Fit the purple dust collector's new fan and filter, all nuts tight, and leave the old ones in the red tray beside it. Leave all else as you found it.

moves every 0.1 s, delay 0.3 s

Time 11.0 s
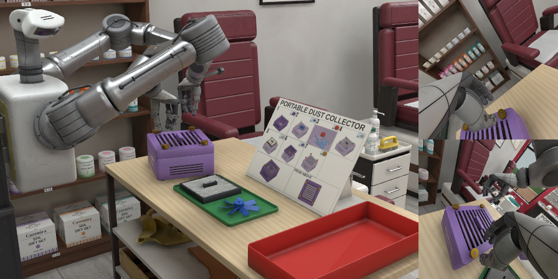C518 R460616655500600500564500577030t515528634i526574635m507574636r489543571e493533572 L481616709500600500548500412029t515472634i526427635m507427635r489456572e414541710

hold
hold
hold
R499503500 L499503500
R500509500 L500508500
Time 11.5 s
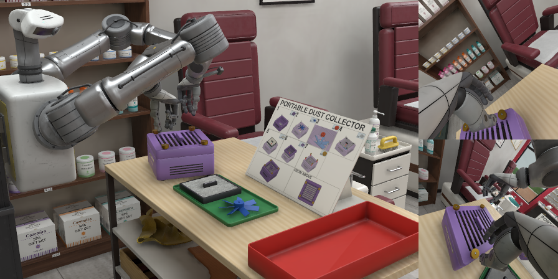C518 R460616655500600500564500577030t515528634i526574635m507574636r489543571e493533572 L481616709500600500548500412029t515472634i526427635m507427635r489456572e414541710

R500517501 L500517501
R500524501 L500524501
R499526501 L500526501
R499524500 L499524500
R499517499 L498517499
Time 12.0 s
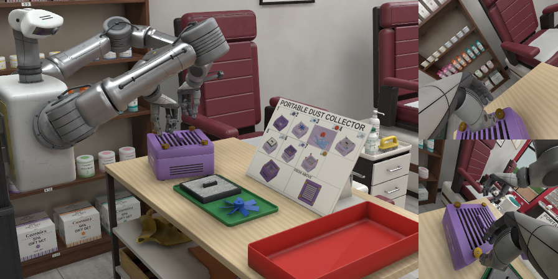C518 R460621656500600500564500577030t515528634i526574635m507574636r489543571e494535574 L481621709500600500548500412029t515472634i526427635m507427635r489456572e415544710

R498511499 L498510499t500499500i500501500m500502500
R498505499 L499504499t501495500i500504500m500505500
L499502499m500505500
Lt500499500i500504500m500505500
Lt500502500i500504500m500504500
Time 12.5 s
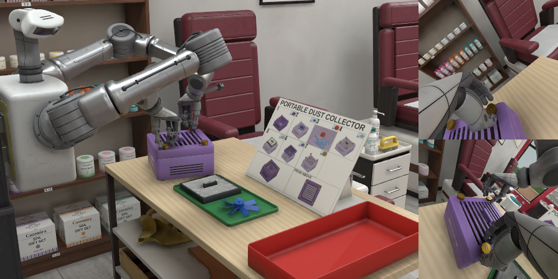C518 R460631656500600500563500577030t515528634i526574635m507574636r489543571e496542578 L481631710500600500548500412028t515472634i526427635m507428636r489456572e417550711

Li500504500
Lt500497500i499500500m500501499
R499499499500501500500 L499499499500499500500t501492498i499501499m500503498r500500498
R500499499500508500500 L499499499500492500500t501492498r500500497
R500498500500517500500 L500499500500483500500t501493499m500504499r500500497
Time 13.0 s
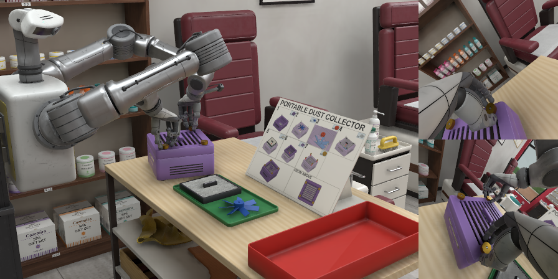C518 R460631656500600500563500577030t515528634i526574635m507574636r489543571e496542579 L481631710500600500548500412022t515472634i526434635m507434636r489456572e417550711

R499498500500534500500e486497533 L499499500500467500500t500493499i500502500r500500497e517514487
R498499500500548500500 L498499500500452500500t500492498i500503499m500505498r500500497e521515481
R498499501499555499500 L499499500500444500500t500491498i500504499m500506498r500500497e520522483
R499498501499557499500 L500499500500443500500t501489497i499504499r500500497
R499498500499557499500e478505537 L500499500500443500500t501488497i499505499m500506498r500499497
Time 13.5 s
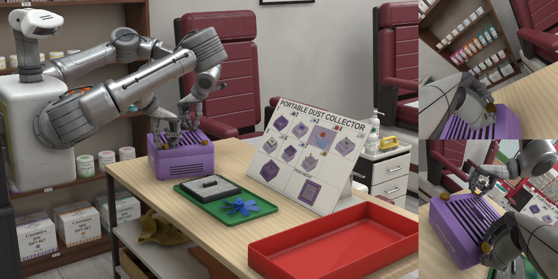C518 R460631656499600501587501549030t515528634i526574635m507574636r489543571e493542586 L482631709500600500576500435019t515469634i525433635m507434635r489456568e421553709

R498500499499556499500e477499531 L499500500500444499500t501487497m500507497r500499497
R498500500499557499500e479497525 L498500501500444499500t500488497i499507498m500508496r500499497
R499500500499557500500e487504518 L498500501500443500500t500489497
R500500500500557500500e493505511 L499500501500443500500t500489497r500499498
R500501499500556500500t500502500i500499500m500498500 L499500501499443499500t500488497i499506498m499508497
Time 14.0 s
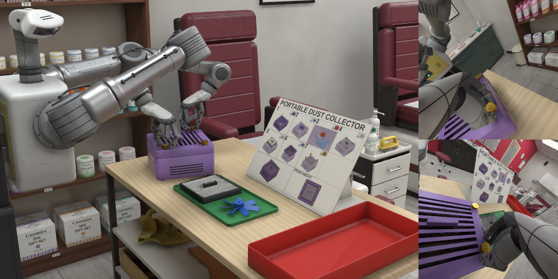C518 R460631656500600500587500450030t515528634i526574635m507574636r489543571e482543606 L482631709500600500595500533017t516467634i526433635m507434635r489455563e426566707

R500500500500557500500t501505500i500495500m500495500 L498500501499442499500t500489497r500498499
R500501500500556501500m500495500e517520491 L498500501499443499500t500489497
R501501499500549501500t501504500i500495500m500494500 L498499500499451499500t500489497
R501500498501538501500t501504500i499500500m500495500 L498499500499462499500t500492498i499505499m500506498
R500500498501515501500 L498499500499484499500t500497499i500502499m500502499
